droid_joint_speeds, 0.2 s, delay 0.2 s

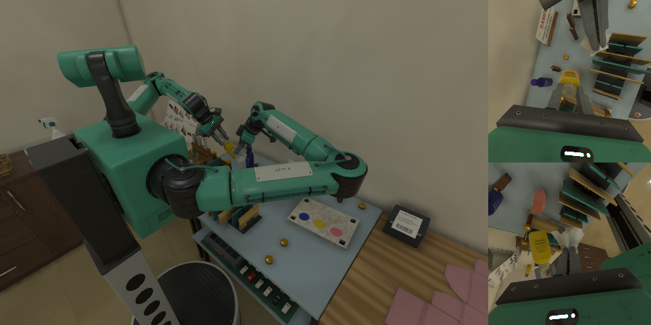R joints 91 45 -80 121 -61 74 128, 418 -70 287, -28 47 -84, -81 -58 -6, 3. L joints 106 35 -91 135 78 -73 -163, 438 33 293, 38 -31 -87, -92 -11 -37, 28. Torso joints 660. Base. Camera -124 -667 772, 58 59 -56, 69 -72 -6

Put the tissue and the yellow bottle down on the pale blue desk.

[0.00, 0.00, 0.00, 0.00, 0.00, 0.00, 0.00, 0.97, -0.13, 0.09, 0.11, -0.02, 0.05, 0.06, 1.11, 1.00, 0.001, 0.000, 0.000, 0.00]
